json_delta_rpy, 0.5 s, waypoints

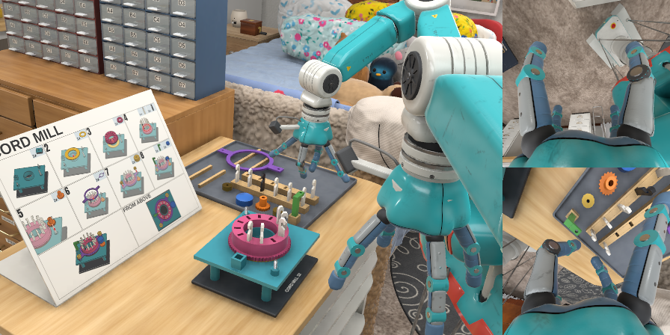R 268 -471 852, 2 0 -100, -61 -79 -1, 26, tips 0 -20 123, 95 0 110, 0 20 123, -92 0 112. L 303 160 1045, 0 0 -100, 0 -100 0, 126, tips 0 73 123, 73 0 123, 0 -73 123, -73 0 123. Base. Camera 520 581 1380, -10 -89 -44, -99 9 5

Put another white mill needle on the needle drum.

{"right": {"position": {"x": -33.3, "y": -55.1, "z": -30.8}, "rotation": {"roll": -0.4, "pitch": 0.3, "yaw": -0.9}, "thumb": {"thumb_x": 0.0, "thumb_y": -0.1, "thumb_z": 0.0}, "index": {"index_x": 1.7, "index_y": 0.0, "index_z": -1.7}, "middle": {"middle_x": 0.0, "middle_y": 1.0, "middle_z": 0.0}, "ring": {"ring_x": -3.1, "ring_y": 0.0, "ring_z": -3.1}}, "left": {"position": {"x": 0.3, "y": -0.1, "z": -0.1}, "rotation": {"roll": 0.0, "pitch": -0.1, "yaw": 0.0}}, "base": {"forward": 0.0, "left": -0.1, "turn_left": 0.0}}
